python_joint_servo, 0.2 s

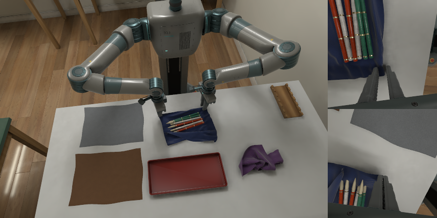R joints 99 39 -103 126 -89 80 -15, 477 -152 910, 0 0 -100, -98 -21 0, 2. L joints 103 31 -111 129 89 -71 18, 449 110 886, 0 -1 -100, -98 -20 0, 20. Torso joints 663. Base. Camera 1057 -133 1934, -51 1 -86, 11 99 -6
right.servo_j([1.732, 0.672, -1.798, 2.204, -1.546, 1.395, -0.268])
right.gripper.move(0.002)
left.servo_j([1.795, 0.538, -1.944, 2.254, 1.555, -1.246, 0.319])
left.gripper.move(0.020)
torso.move(0.663)
base.move(0.000, 0.000, 0.000)

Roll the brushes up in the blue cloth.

right.gripper.move(0.000)
left.servo_j([1.776, 0.536, -1.956, 2.253, 1.527, -1.240, 0.326])
